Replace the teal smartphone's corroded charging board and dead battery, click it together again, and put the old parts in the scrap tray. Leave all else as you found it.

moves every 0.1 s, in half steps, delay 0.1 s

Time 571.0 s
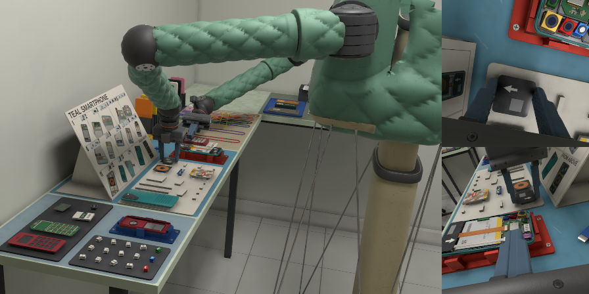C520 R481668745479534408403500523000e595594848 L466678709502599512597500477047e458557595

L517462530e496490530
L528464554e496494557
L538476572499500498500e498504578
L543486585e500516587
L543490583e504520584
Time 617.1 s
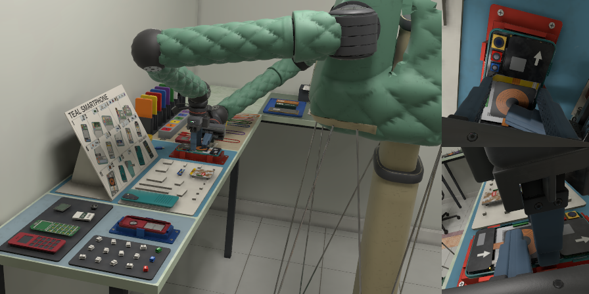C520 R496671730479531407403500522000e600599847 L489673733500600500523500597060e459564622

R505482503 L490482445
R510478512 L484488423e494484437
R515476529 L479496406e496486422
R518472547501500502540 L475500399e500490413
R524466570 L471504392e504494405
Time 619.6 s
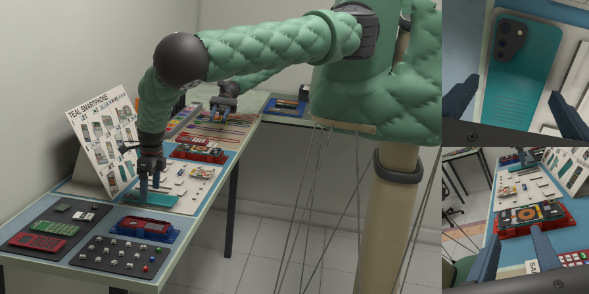C520 R508654765479533408403500523040e622574857 L459676625501600499523500597092e487552523

hold
L503504497
L501512498
L501514498e488504516
L501512498
L501506498
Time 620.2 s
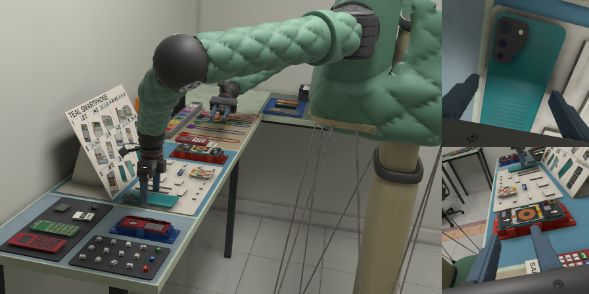C520 R508654764479533408403500523040e622574857 L459678624501600499523501597092e486552524

L502504499
hold
L501498498500498500478
hold
hold
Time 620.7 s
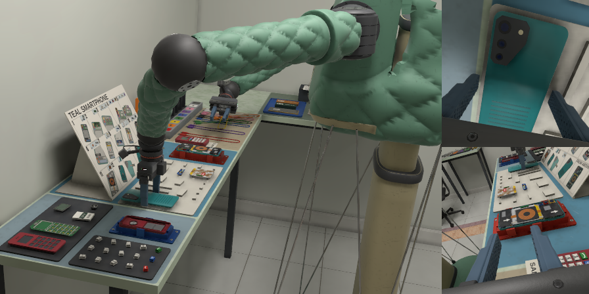C520 R508654765479533408403500523040e622574857 L459679624501600499523501597092e486553524

hold
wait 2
L502490499500500500490
L503480503
L509474522
L517476543
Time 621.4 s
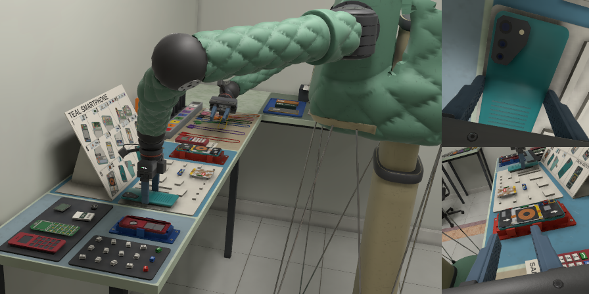C520 R508654765479533408403500523040e622574857 L459677625501600499522501597077e486552524

L526482569e460504555
L531486591e450506571
L535490606e444514587
L537494606502500499500e448518592
L537494608
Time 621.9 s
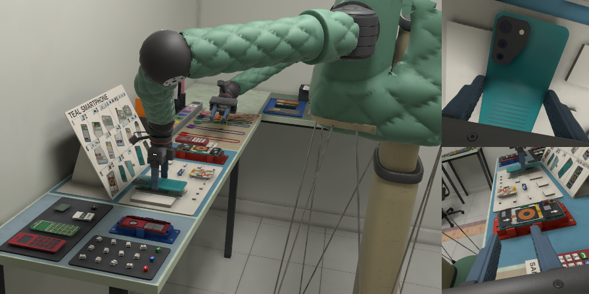C520 R508654765479533408403500523040e622574857 L465674644501600499522501597077e477553537

L537494608
L537494608e457526604
L537494608e459520610
L536492608e464520612
L535494606e471524608
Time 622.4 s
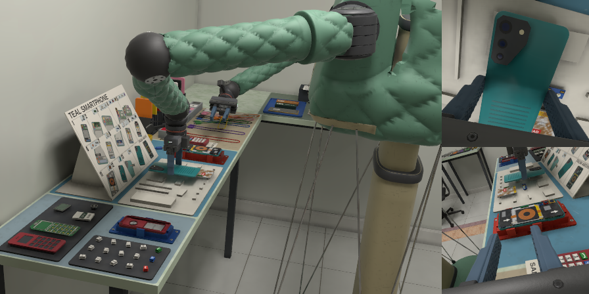C520 R508654764479533408403500522040e622574857 L475673673501600499522500597077e465558562

L537494608e475524609
L536494604e480520612
L537494606
L535492606
L534492605e495522612
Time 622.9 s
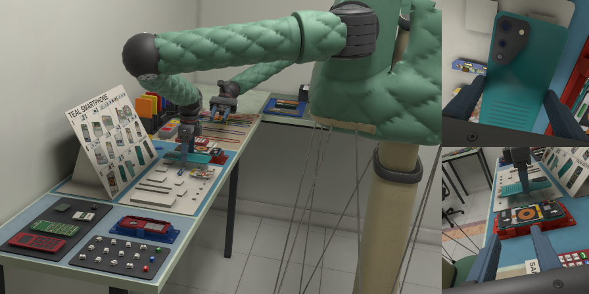C520 R508654765479533408403500522040e622574857 L484672702501600499522501597077e459563590

L536494602e499518611
L532498591e503520597
L525502572e506520579
L515504546502500499500
L510504526
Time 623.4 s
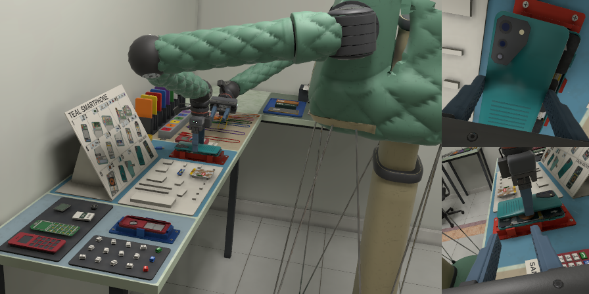C520 R508654765479533408403500522040e622574857 L492672727501600499522501597077e459567615

L505502509
hold
hold
hold
L501502498498500501500
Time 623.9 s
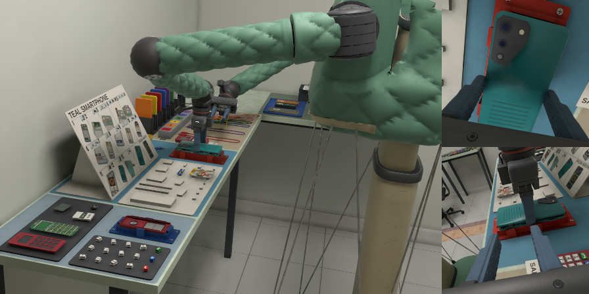C520 R508654764479533408403500523040e622574857 L493673731502600500522500597077e460569618

L501506498
L501506498
L501504498
L501508498
L503514495
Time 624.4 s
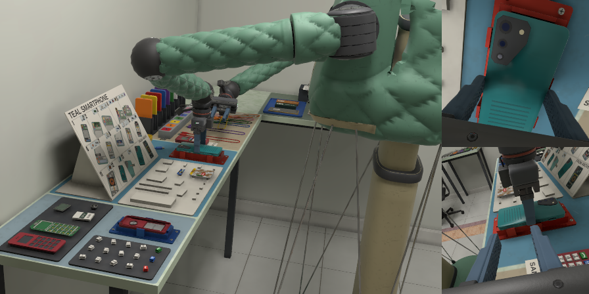C520 R508654765479533408403500523040e622574857 L493674731501600499522501597077e460569619

L503520495
L503528495
L503534495
L503536495
L503536495
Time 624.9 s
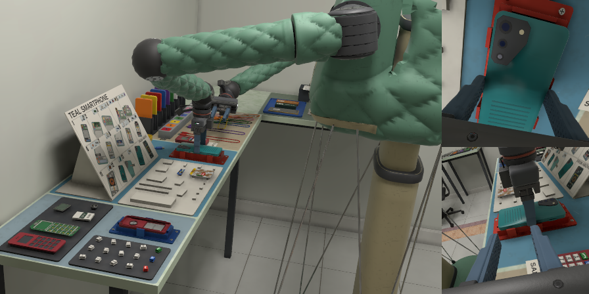C520 R508654764479533408403500522040e622574857 L493674731501600499522500597077e460570619

hold
L503528495
L503518495
L503510497
L501504498498498499515e501500510
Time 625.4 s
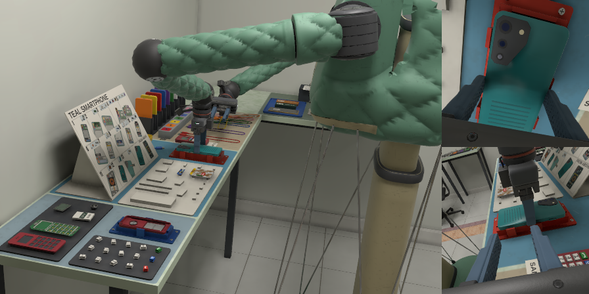C520 R508654765479533408403500523040e622574857 L493674731501600500522500597077e460571619

hold
hold
hold
hold
hold
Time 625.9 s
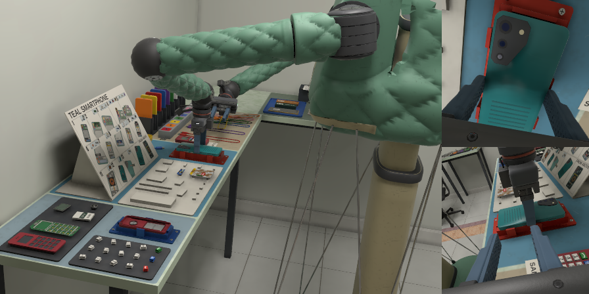C520 R508654765479533408403500523040e622574857 L493674731501600499522500598089e460570619

hold
L503496497500500500500
hold
hold
hold
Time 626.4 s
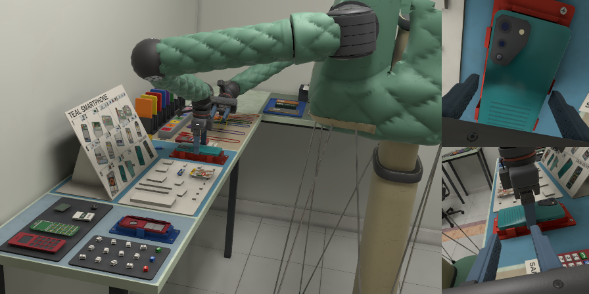C520 R508654765479533408403500523040e622574857 L493675731502600499522501598092e460570619

L501488496
L500480492
L492474471501500504500
L484476446502500508460
L477482419503500512460e493474431
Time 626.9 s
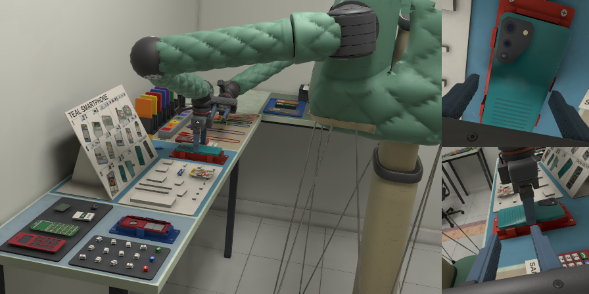C520 R508654765479533408403500522040e622574857 L491671727500600499522501598092e459567613

L471490400504500513460e496474420
L466496389504500515460e500478406
L465500387504500515467e505482401
L466504389503502516500e509486402
L467506393503502516500e514492406
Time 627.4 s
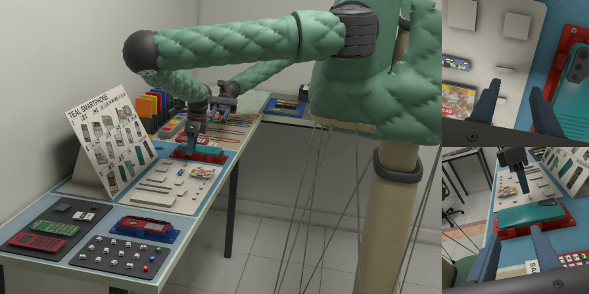C520 R508654764479533408403500523040e622574857 L484670703488599503522500598028e459561592

L472510410504500513500e516498418
L478516425503500510500e515502437
L489520453500500506500
L493518475499500504500
L498510492
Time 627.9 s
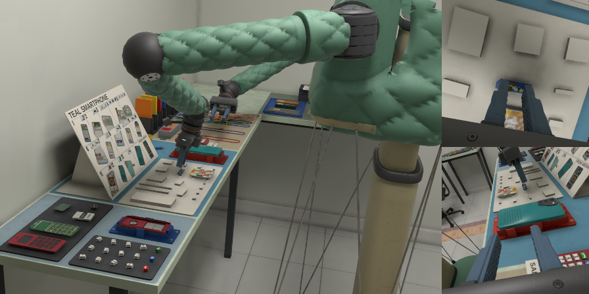C520 R508653764479533408403500523040e622574857 L477674682478597505523500597019e463560572

hold
hold
L503498497
hold
hold
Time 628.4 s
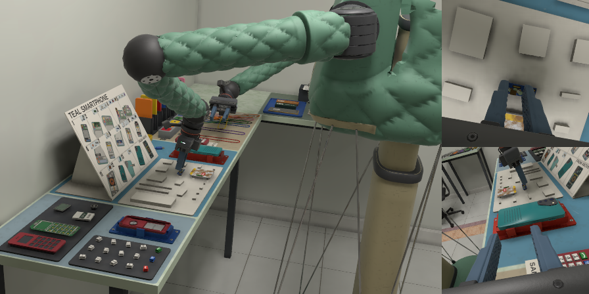C520 R508654765479533408403500522040e622574857 L477675681478597505523500597019e463561571

L501504498
L501510498501500498500
L501514498
L501510498
L502506499
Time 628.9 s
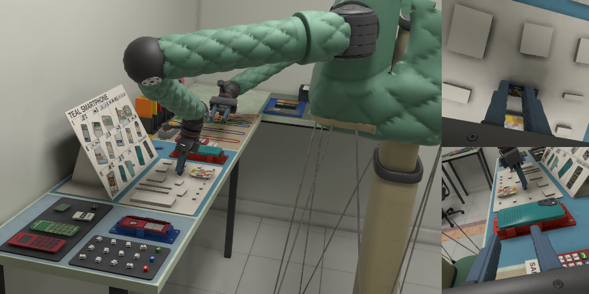C520 R508654765479533408403500523040e622574857 L477677681479598505523500597019e463562571

L502502499
hold
L501500498500500500487
hold
hold
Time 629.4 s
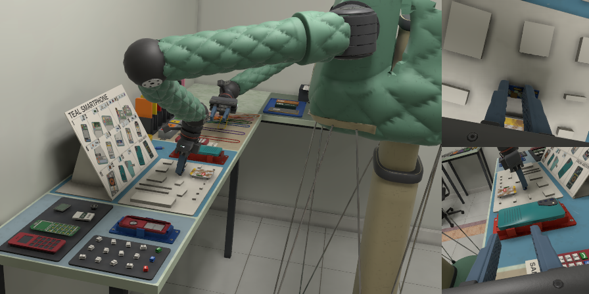C520 R508654765479533408403500523040e622574857 L477678682479598505523500597018e463563571

hold
hold
L501500498500500500497
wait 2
L501490498
L500480500501498502500e496490509
L494466516501492502500e492484521
L489460534500484500500e489490534
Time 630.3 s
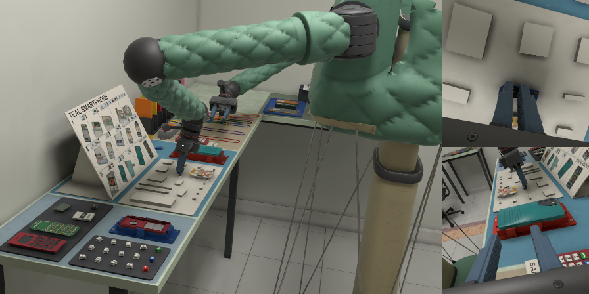C520 R508654765479533408403500523040e622574857 L477677682478597505522500598008e463562571

L482466553500474500500e486500554
L477476565500466500500e485506571
L474484574500462500500
L474488576500462500500
L474492576500462500500
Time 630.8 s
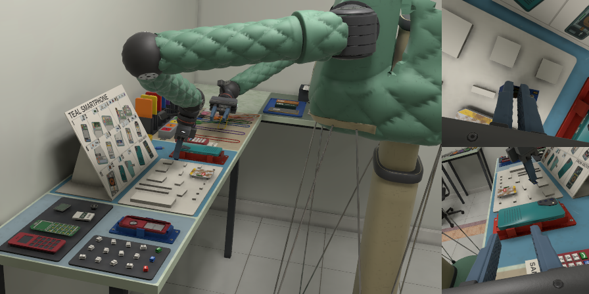C520 R508654765479533408403500523040e622574857 L471670696478598500498500600008e460561585

L474490574501462502500e495524585
L474492576501462502500e497522584
L474492576501464502500e500522587
L474492574500464500500e504524584
L471492573500462500500e506522586
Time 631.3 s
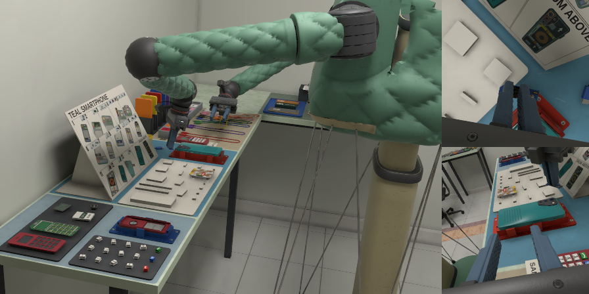C520 R508654765479533408403500522040e622574857 L464669717479597492464500593008e459567605

L468496563501462502500
L465498558501462502500
L461498551501462502500
L458498548502462501500
L457502538502462501500e513520559
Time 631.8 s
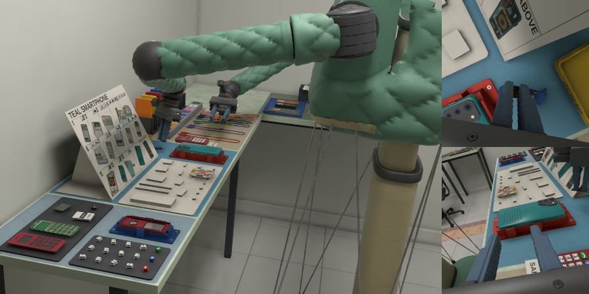C520 R508654765479533408403500523040e622574857 L455668734483597484434501575008e461572623

L454504528500462500500e514518554
L446504522500462500500e515520552
L444506516501462502500e516524547
L445508512501462502500e516522547
L446510509500464500500
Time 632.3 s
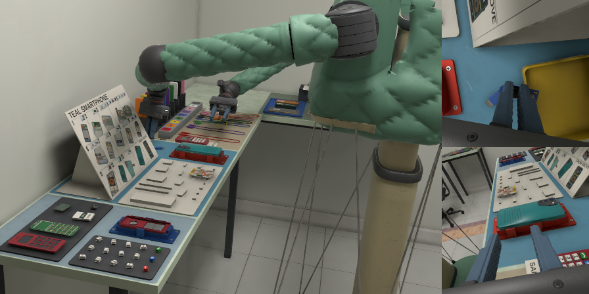C520 R508654765479533408403500523040e622574857 L442670742489597480412500548008e464576633

L454510507500470500500
L462510505501476502500
L476506503501484502500
L485506500501490502500
hold
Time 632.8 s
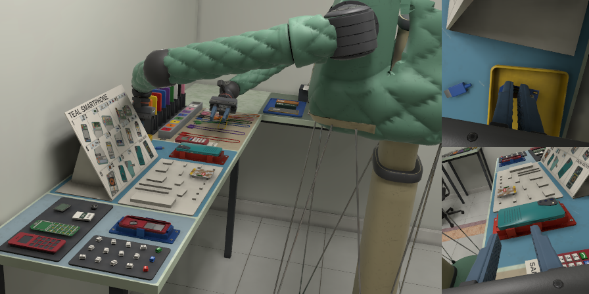C520 R508654765479533408403500523040e622574857 L430673745495597477403501525008e466580640

hold
hold
L503504495
L503512495500498500500
L504520493
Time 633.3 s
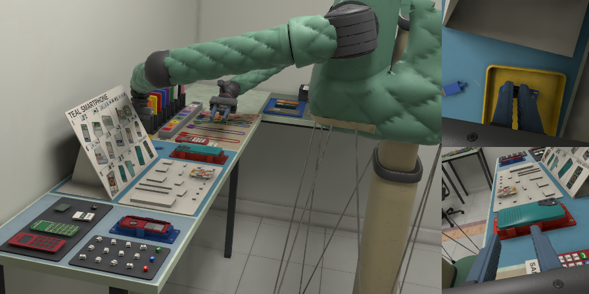C520 R508654765479533408403500523040e622574857 L429675744495597477403500522008e467581640

L504524493
L504520493502498501500e509516518
L504514493
hold
L501500498500500500511
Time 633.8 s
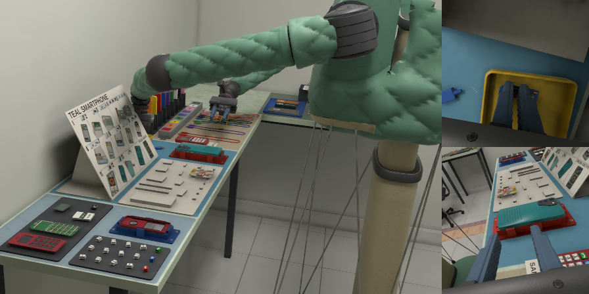C520 R508654765479533408403500523040e622574857 L430680743495597478402499521008e467584640

L501496498
hold
L501496498
hold
hold
hold
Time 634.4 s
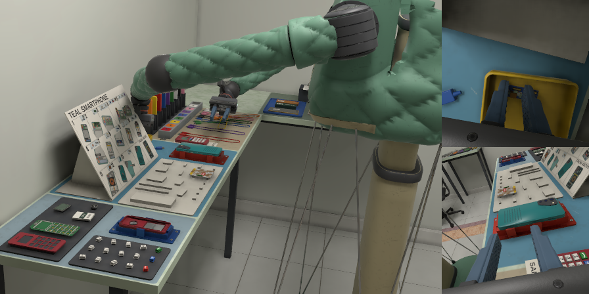C520 R508654765479533408403500523040e622574857 L430680743495597478402500521019e468584640

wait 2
L501486498
L506474498500502500500
L515464496502508499500
L527460492502518499497
L539462491504526499500e490482486
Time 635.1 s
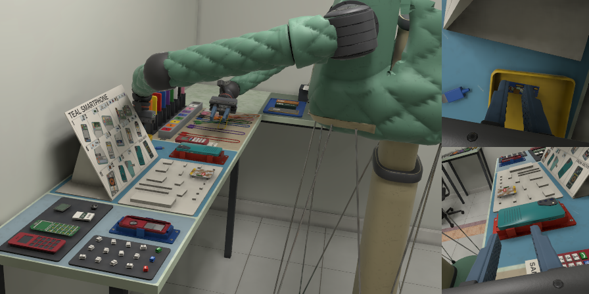C520 R508654765479533408403500522040e622574857 L432675743494598479403500525019e466582638

L552468491504532499500e491484484
L557476490503536497500e494492481
L559482489505538496500e495494483
L557488481505538496500
L559488475505540496500
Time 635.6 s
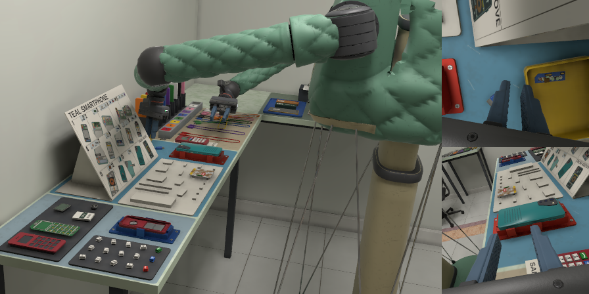C520 R508654765479533408403500523040e622574857 L445669741490598485415499553016e463576629

L558490464503540497500
L558492456503538495500e494494458
L557494446503538495500e494492452
L556496436503540495500e495494441
L556498428503540495500e498496434
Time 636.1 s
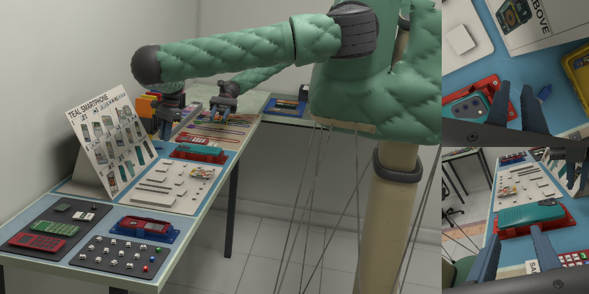C520 R508654765479533408403500523040e622574857 L461668728489599493443499582016e460573612

L556500421503538495500e499496432
L557502415502538493500e501494425
L554502412502538493500e503492424
L554502407500538494500e505490426
L555502409501538496500e508490427
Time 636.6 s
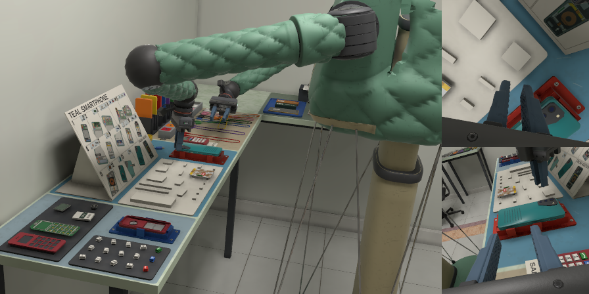C520 R508654764479533408403500523040e622574857 L474669709492600498471499596016e460570594

L554502407501540496500e511490424
L554504407500540494500e514492425
L555506409500538494500e515492431
L554510412498536494500e515490435
L547514424498532494500e514494448
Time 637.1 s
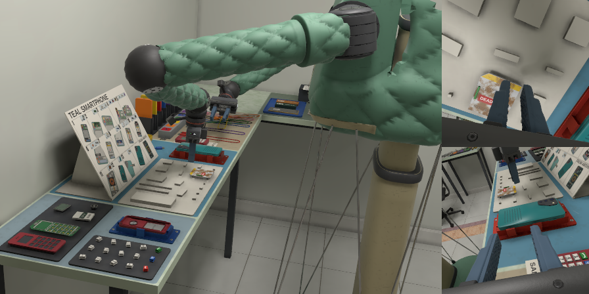C520 R508654764479533408403500523040e622574857 L488670685496600501506499600016e464567573

L537518439499526496500e512498461
L524518460499516498500
L512518478499508498500
L506510492
L503502497
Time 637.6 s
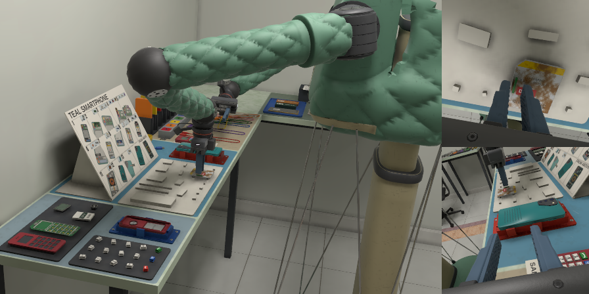C520 R508654765479533408403500523040e622574857 L495675674499600501523499597016e467567563

hold
hold
L501504498
L501510498
L501512498
L501510498
